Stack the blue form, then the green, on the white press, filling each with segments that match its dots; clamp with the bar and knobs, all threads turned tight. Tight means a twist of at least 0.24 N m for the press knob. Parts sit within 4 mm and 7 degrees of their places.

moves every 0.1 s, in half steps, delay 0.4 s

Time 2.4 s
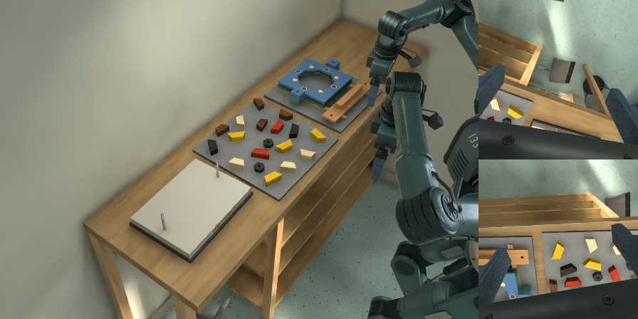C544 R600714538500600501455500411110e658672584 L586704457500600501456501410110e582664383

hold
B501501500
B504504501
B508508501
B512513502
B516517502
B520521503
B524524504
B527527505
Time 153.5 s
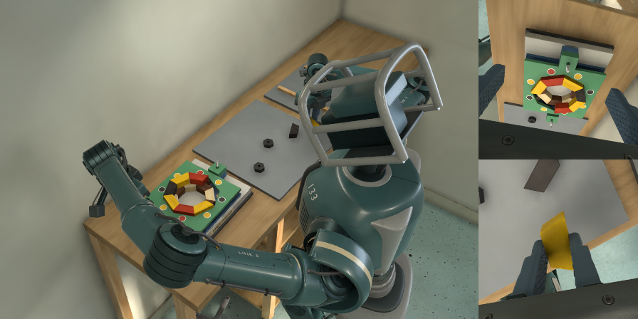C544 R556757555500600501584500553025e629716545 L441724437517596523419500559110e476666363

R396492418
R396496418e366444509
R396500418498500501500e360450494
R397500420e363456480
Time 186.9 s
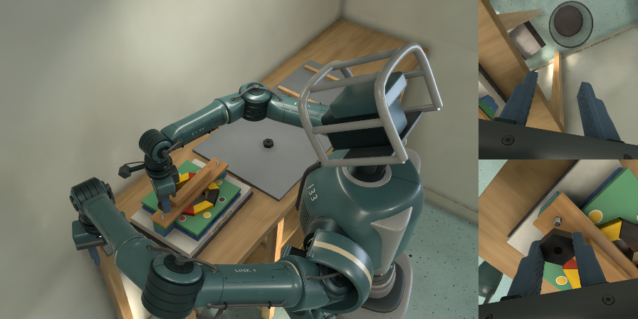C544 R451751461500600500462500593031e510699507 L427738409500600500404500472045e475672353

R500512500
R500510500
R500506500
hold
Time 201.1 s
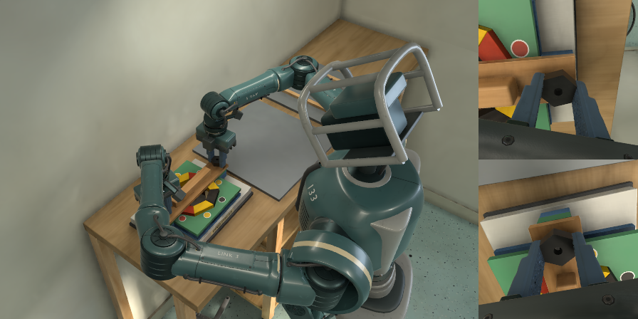C544 R484760511500600501583500444031e547706552 L448760459500600500421500439031e465698387

hold
hold
R499500498500498500500 L501500497500498500500
R500500500498480501500 L500500500500480500500
R500498500498456501500 L500500500500456500500
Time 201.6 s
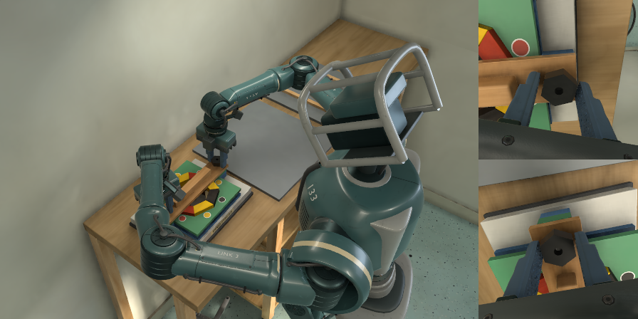C544 R484760512500600501583500444041e547706552 L448760460500600500421500438044e465698387

R501498502500424500500 L501500502500424500500
R500500500500396500500 L500500500500398500500
R500502500500384500500 L500500500500384500500
R500500500500380500500 L500500500498380501500
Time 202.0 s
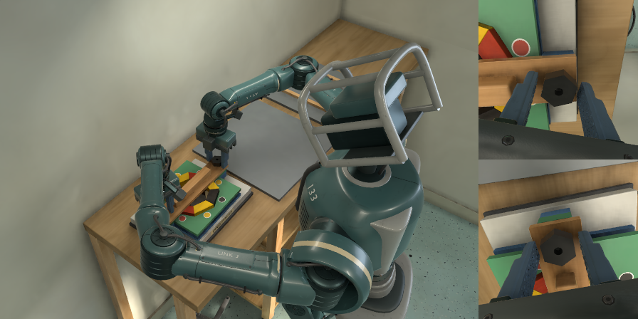C544 R484760512500600501586500449044e547706552 L448760460500600500425500434044e465698387

R500500500500380500500e501494502 L500500500498380501500
R500500500500380500500 L500500500500380500500e502484503
R500500500499380503500 L500500500500380500500
R500500500499380503500 L500500500500380500500
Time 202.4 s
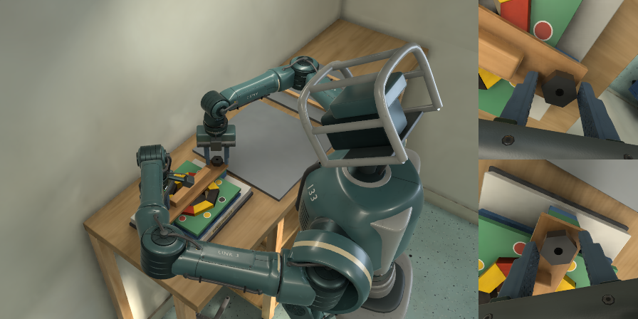C544 R484760512500600500599500514044e548706552 L448760460500600500483500402044e465697387

R501500502500382500500 L500500500500380500500
R500500500500380500500 L499500498500380500500
R499500498500380500500 L500500500500380500500
R500500500501380502500e501494502 L500500500500380500500
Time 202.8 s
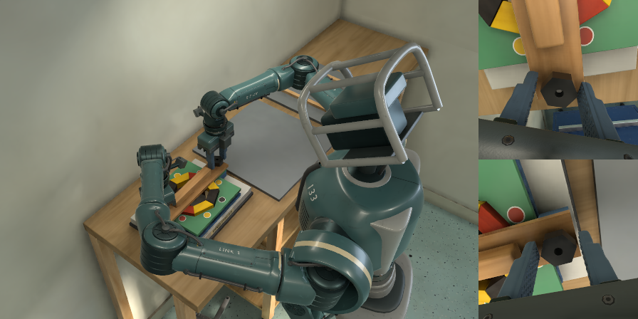C544 R484760512500600500552500585044e548706552 L448760460500600500564500424044e465694388

R500500500501380502500 L500500500500380500500
R500500500498380501500 L500500500500380500500
R500500500500380500500 L500500500500380500500e503484505
R501500502500378500500 L500500500498380501500
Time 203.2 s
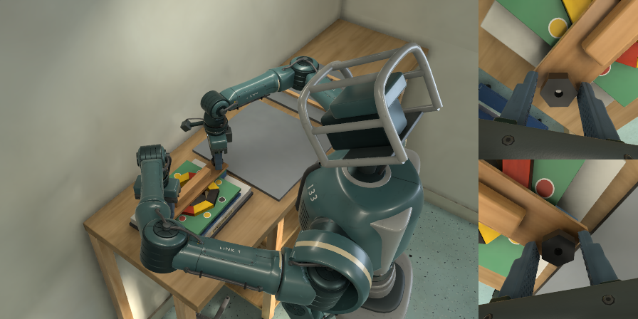C544 R484760512500600500469500595044e547706552 L448760460500600500600500500044e466693388

R500500500500380500500 L500500500498380501500
R500500500500380500500 L502500499500378500500
R500500500500380500500e501494502 L500500500500380500500
R500500500498380501500 L500500500500382500500
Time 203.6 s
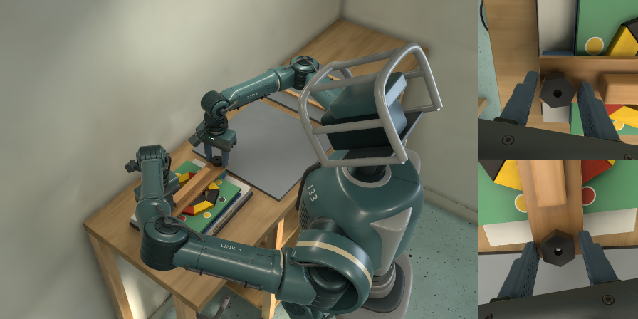C544 R484760512500600500407500537044e548706552 L448760460500600500564500577044e466691388

R500500500498382501500 L500500500500382500500
R500500500501380502500 L500500500500380500500
R500500500501398502500 L500500500500398500500e506482508
R500500500500424500500 L500500500500422500500
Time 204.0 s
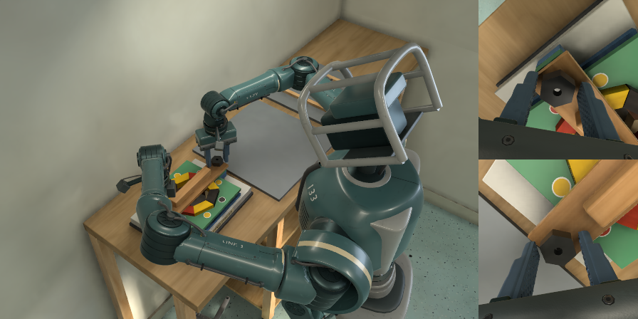C544 R484760512500600500412500452044e547706552 L448760460500600500482500598044e467688389

R500500500500458500500 L500500500500456500500
R500500500500482500460 L500500500499484498460
R500500500500496500460 L500500500499498498460
R500500500500500500460 L500500500500500500461
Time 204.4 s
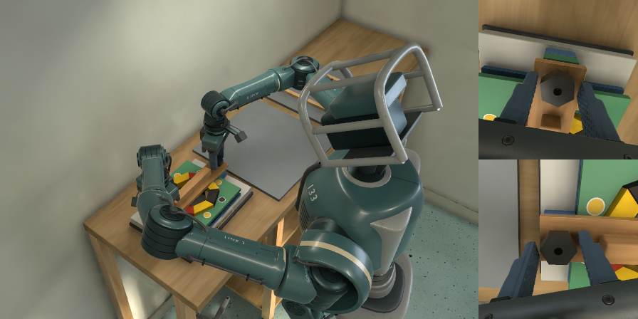C544 R484760512500600500475500403044e548706552 L448760460500600500416500554044e468685390

hold
hold
hold
R500500500500500500460
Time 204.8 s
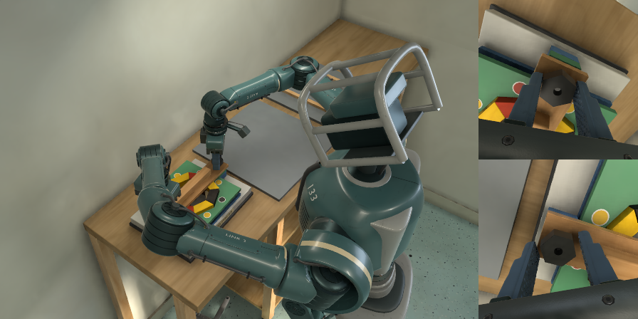C544 R484760512500600500495500400044e548706552 L448760460500600500407501537032e468684391

hold
R500500500500502500500 L500500500500502500500
R500500500500520500500 L500500500500520500500
R500500500500544500500 L500500500501546502500
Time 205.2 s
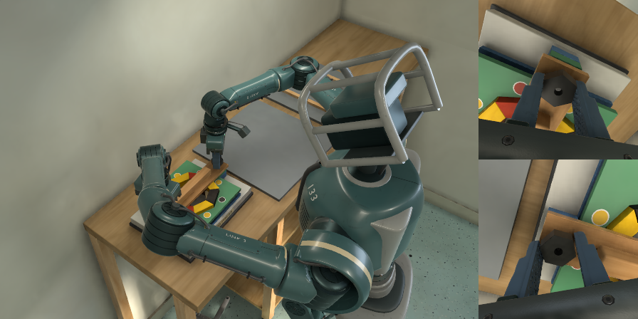C544 R484760512500600500494500400032e548706552 L448760460500600500407500537031e468684391

R500500500500576500500 L500500500501576502500
R500500500499604498500e497494499 L498500501500602500500
R500500500499616498500 L498500501502616499500
R500500500499618498500 L498500501503620501500
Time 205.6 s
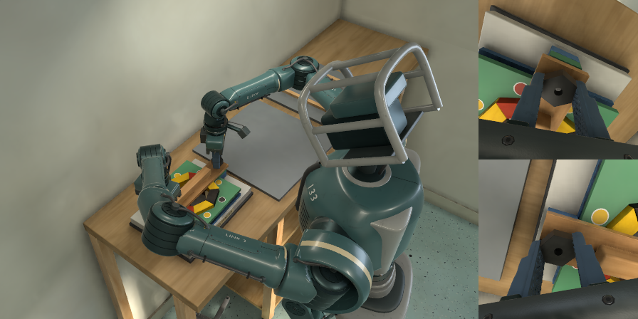C544 R484760512500600500489500401031e548706552 L448760460500600500409500542031e468684391

R500500500499620498500 L498500501503620501500
R500500500499622498500 L498500501502620499500
R500500500499620498500 L498500501502620499500e498508497
R500500500499620498500 L498500504502620499500
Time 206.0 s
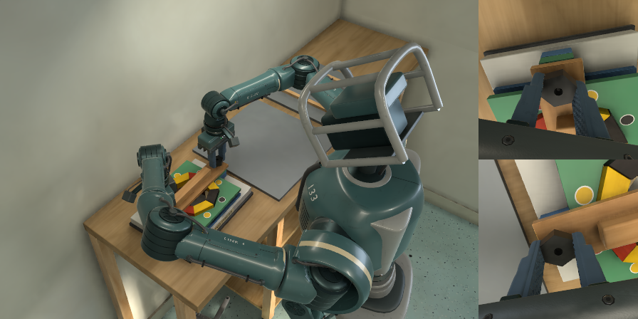C544 R484760512500600500429500430031e548706552 L448760460500600499456501590031e467687390

R500500500499622498500 L498500504502620499500
R500500500497620499500e501494502 L498500504502620499500
R500500500497620499500 L498500504501622497500
R500500500497620499500 L501500504501620497500
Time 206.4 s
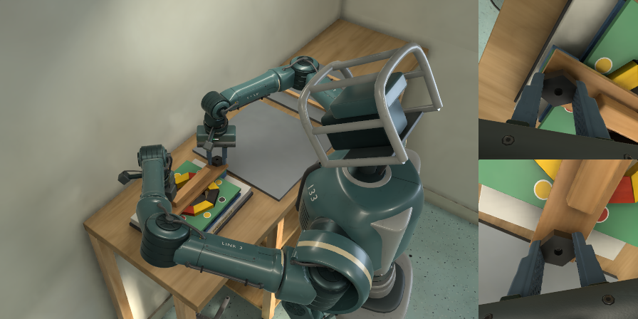C544 R484760512499600501400499509031e548706552 L448760459500600499539501592031e466690389

R500500500497620499500 L501500504501620497500
R500500500497620499500 L501500504501622497500
R500500500497620499500 L501500504501620497500e500504500
R500500500497620499500 L501500504501618497500
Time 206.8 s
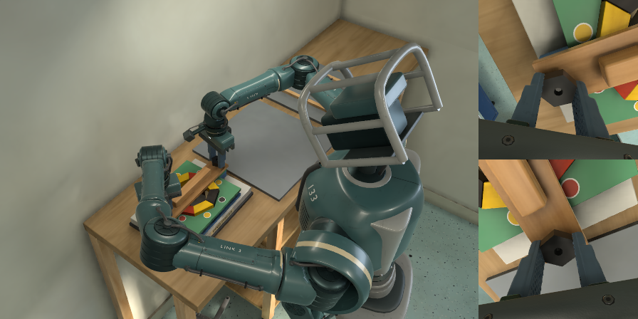C544 R484760512500600501443499582031e547706552 L448760459499600500596501528031e466692388

R500500500497620499500 L501500504501618497500
R500500500498620501500e501496502 L502500503499620498500
R500500500498618501500 L502500503499620498500
R500500500498618501500 L502500503499620498500
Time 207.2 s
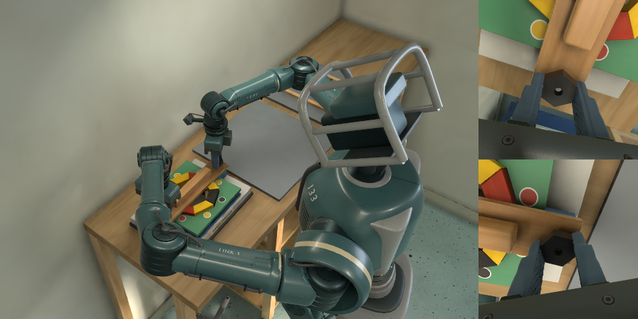C544 R484760512500600501526499596031e547706552 L448760459499600500583501444031e465694387

R500500500498620501500 L502500503499620498500
R500500500498618501500 L502500503499618498500
R500500500498600501500 L501500502499600498500
R500500500498578501500 L501500502500578500500e499500503
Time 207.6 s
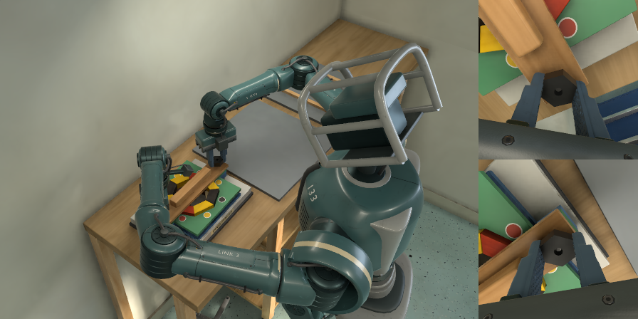C544 R484760512500600501591499542031e547706552 L448760459499600501511501401031e465696387

R500500500500544500500 L501500502500544500500
hold
R500500500498504501500 L501500502500504500500
hold
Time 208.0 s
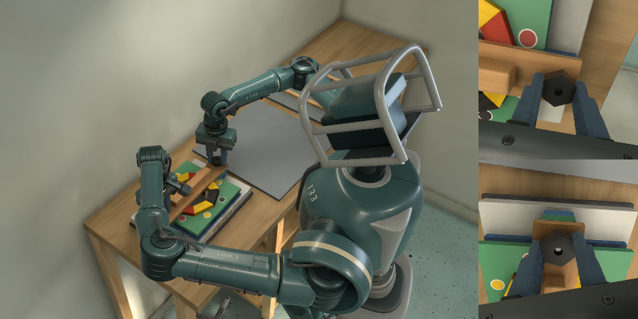C544 R484760512500600500593500462031e548707552 L448760460500600501435500424031e465699386

hold
R500500500500500500513 L501500502500500500513
hold
hold
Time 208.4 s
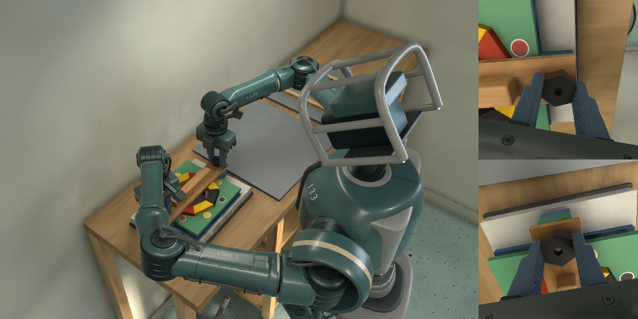C544 R484760512500600500583500445031e548706552 L448760460500600501421500438031e465698387

hold
R500500500498498501500 L499500498498498501500
R500500500498480501500 L500500500498480501500
R500500500500456500500 L500500500500456500500
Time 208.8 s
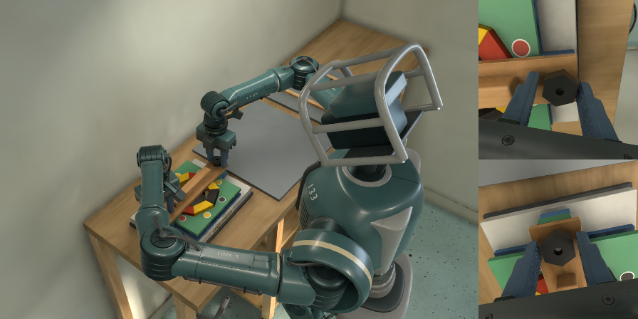C544 R484760512500600500583500444043e547706552 L448760460500600501421500438044e465698387

R500500500500424500500 L500500500500424500500
R500500500501398502500 L499500498500398500500
R500500500501382502500e500494500 L500500500500382500500e502486503
R500500500500380500500 L500500500500380500500
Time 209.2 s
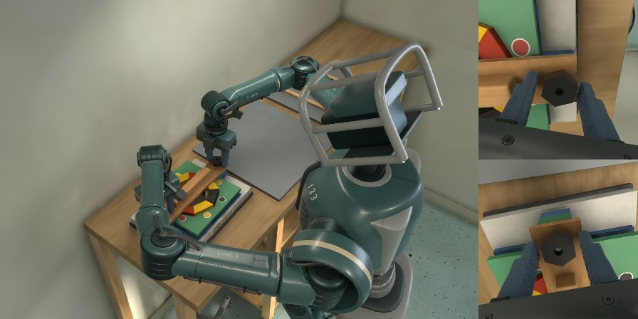C544 R484760512500600500586500449044e548706552 L448760460500600500425500434044e465698387

R500500500500380500500 L500498500500380500500
R500500500498382501500 L500498500500382500500
R500500500499382503500 L500500500500382500500
R500500500501382502500 L500500500500380500500
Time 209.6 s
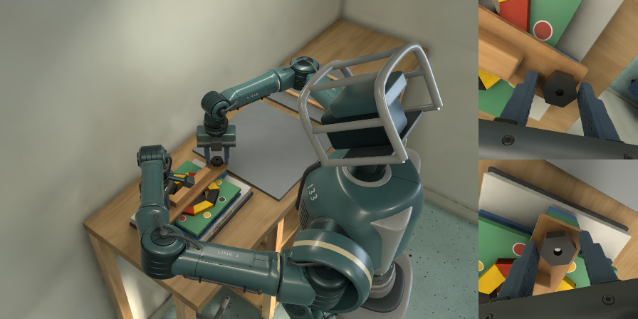C544 R484760512500600500599500514044e548706552 L448761460500600500483500402044e465697387

R500500500501378502500e497492499 L500500500500378500500
R500500500500380500500 L500500500500382500500
R500500500500380500500 L500500500500382500500
R500500500500382500500 L500500500500380500500
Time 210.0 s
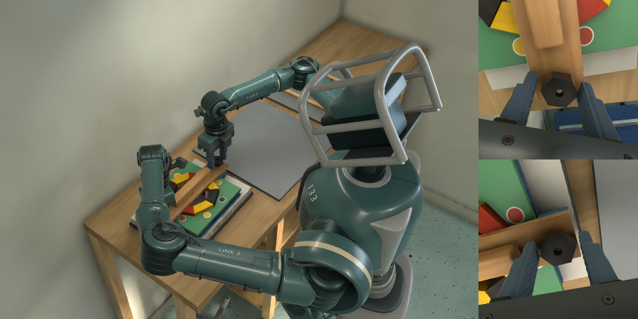C544 R484760512500600500553500585044e548707552 L448760460500600500564500423044e465695388

R500500500498382501500 L500500500500380500500e502486503
R500500500498380501500 L502500499500382500500
R500500500501380502500 L500500500498382501500
R500500500501380502500 L500500500500380500500
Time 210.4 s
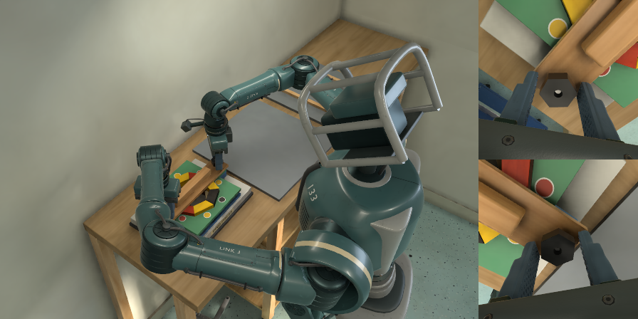C544 R484760512500600500468500595044e548706552 L448760460500600500600500500044e466694388

R500500500500380500500 L500500500500380500500
R500500500500380500500e500494500 L500500500500380500500e505482504
R500500500500380500500 L500500500500380500500
R500500500500382500500 L500500500500380500500
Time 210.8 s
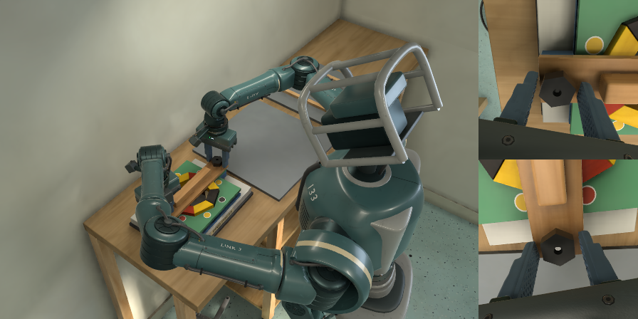C544 R484760512500600500407500537044e548706552 L448760460500600500564500576044e466691388

R500500500498380501500 L500500500499380498500
R500500500498382501500 L500500500499382498500
R500500500501400502500 L500500500500400500500
R500500500501426502500 L500500500498426501500
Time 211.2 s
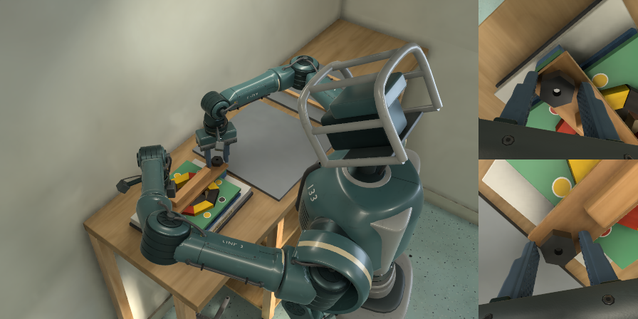C544 R484760512500600500412500452044e548706552 L448760460500600501483499598044e467688389

R500500500500456500500e501492502 L500500500500456500500
R500500500500482500460 L500500500500482500460
R500500500500496500460 L500500500500496500460
R500500500500500500460 L500500500500500500460
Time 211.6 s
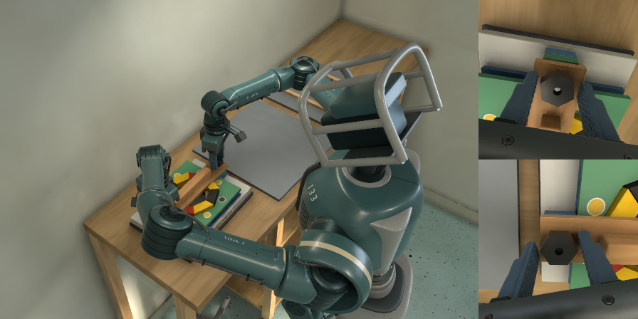C544 R484760512500600500474500403044e548707552 L448760460500600500416500555044e468685390

hold
R500500500500502500500 L500500500500502500500
R500500500500520500500 L500500500500520500500
R500500500500546500500 L500500500500546500500
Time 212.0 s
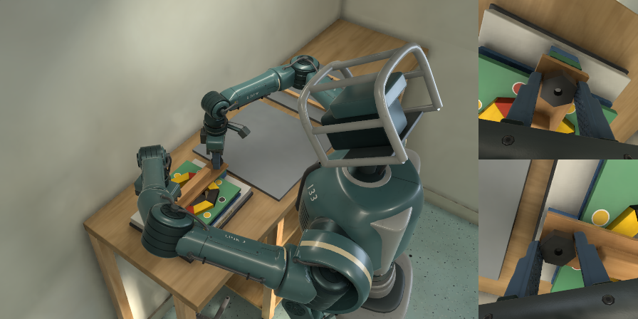C544 R484760512500600500494500400032e548706552 L448760460500600500407500537033e468685390

R500500500500576500500 L500500500500578500500
R500500500499602498500 L500500500500602500500
R500500500499616498500 L498500501500616500500e498510497
R500500500499622498500 L498500501500620500500
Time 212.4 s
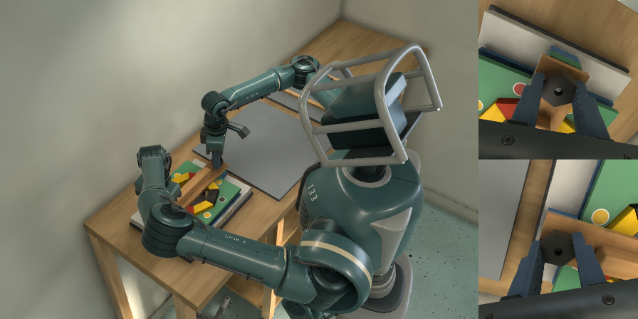C544 R484760512500600500489500401031e548706552 L448760460500600500409500541031e468685390

R500500500499620498500 L498500501500620500500
R500500500499620498500 L498500501500620500500
R500500500499620498500e497494499 L498500501500622500500
R500500500499620498500 L498500504502620499500
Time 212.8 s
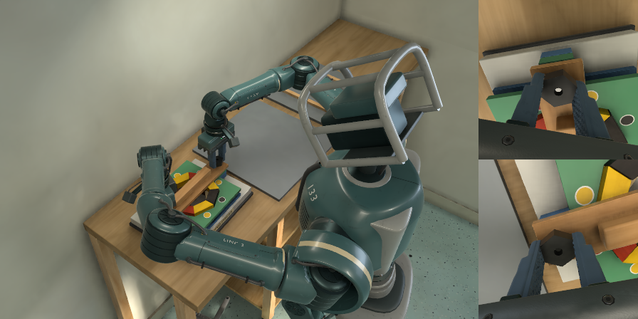C544 R484760512499600500429500430031e548706552 L448760460500600500456500590031e467687389

R500500500499622498500 L498500504502620499500
R500500500497622499500 L498500504502620499500
R500500500497622499500 L498500504502622499500e498506501
R500500500497620499500 L499500506502622499500
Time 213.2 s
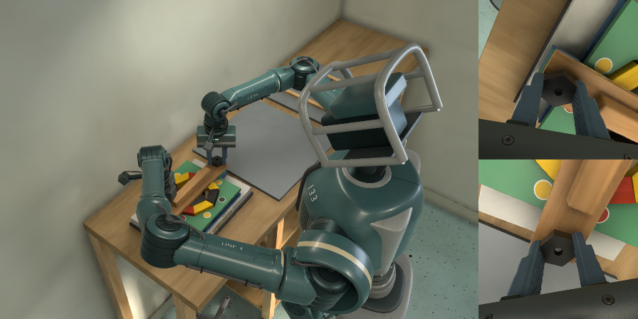C544 R484760512499600501400499508031e548706552 L448761459500600500539500592031e466690388

R500500500497620499500 L501498504502622499500
R500500500497620499500 L501498504502620499500
R500500500497620499500e501496502 L501498504502620499500
R500500500497620499500 L501498504499620498500
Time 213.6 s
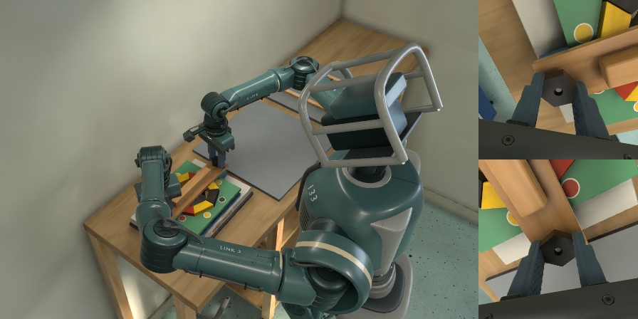C544 R484760512500600501443499582031e547706552 L448761459500600500596500529031e466693388

R500500500497622499500 L501498504499620498500
R500500500498622501500 L501498504499622498500
R500500500498620501500 L502498503499622498500e501500504
R500500500498620501500 L502498503499622498500
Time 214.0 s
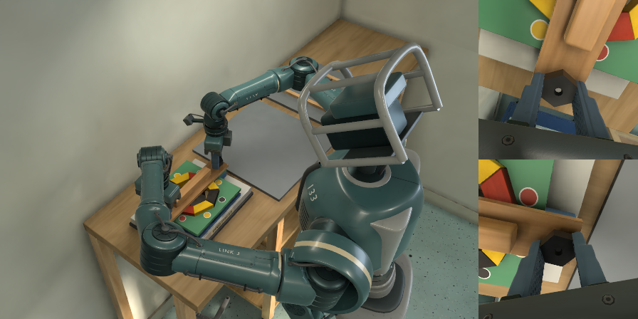C544 R484760512500600501526499597031e547706552 L448761459499600500584501445031e465695387

R500500500498622501500 L502498503499620498500
R500500500498618501500 L502498503499618498500
R500500500498600501500e500496500 L502498503500602500500
R500500500498576501500 L501498502500576500500
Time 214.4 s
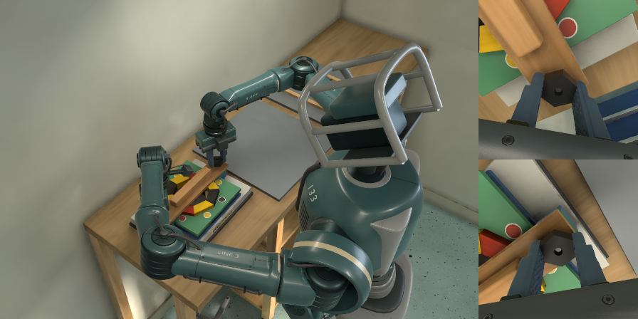C544 R484760512501600501591499542031e547706552 L448761459499600500512500401031e465697387

R500500500498544501500 L501498502500544500500
R500500500498518501500
hold
hold
